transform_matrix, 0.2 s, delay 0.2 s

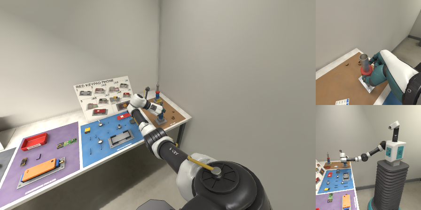R 513 -531 113, 19 -62 -76, -95 -30 1, 22, tips 14 21 124, 14 72 125, 7 45 62, -10 42 56, -22 42 51. Base. Head -43 35. Camera 75 -65 638, 57 -56 -59, -69 -73 3
matrix: 0.234 -0.953 0.192 0.513 -0.724 -0.303 -0.620 -0.531 0.649 0.007 -0.761 0.113; gripper: 0.022; thumb: 0.014 0.021 0.124; index: 0.014 0.072 0.125; middle: 0.007 0.045 0.062; ring: -0.010 0.042 0.056; little: -0.022 0.042 0.051
base: 0.000 0.000 0.000
head: -0.758 0.605

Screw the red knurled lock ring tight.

matrix: 0.235 -0.953 0.190 0.514 -0.732 -0.302 -0.611 -0.531 0.640 0.004 -0.768 0.113; gripper: 0.024; thumb: 0.014 0.019 0.124; index: 0.015 0.074 0.125
